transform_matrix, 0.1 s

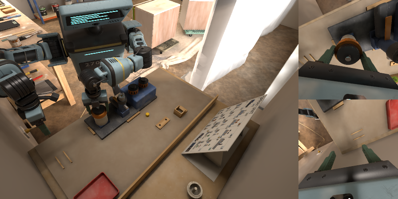R 577 -315 234, 1 0 -100, 98 19 0, 83. L 503 -95 137, 1 1 -100, 16 99 1, 76. Base. Camera 1096 -101 835, -61 30 -74, 39 92 5
right matrix: -0.195 0.981 0.005 0.577 0.981 0.195 -0.004 -0.315 -0.005 0.005 -1.000 0.234; gripper: 0.083
left matrix: -0.987 0.162 0.012 0.503 0.162 0.987 0.007 -0.095 -0.011 0.009 -1.000 0.137; gripper: 0.076
base: 0.000 0.000 0.000

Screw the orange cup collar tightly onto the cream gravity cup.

right matrix: -0.197 0.980 0.003 0.578 0.980 0.197 -0.004 -0.315 -0.005 0.002 -1.000 0.234
left matrix: -0.986 0.168 0.014 0.503 0.168 0.986 0.003 -0.095 -0.013 0.005 -1.000 0.137; gripper: 0.093
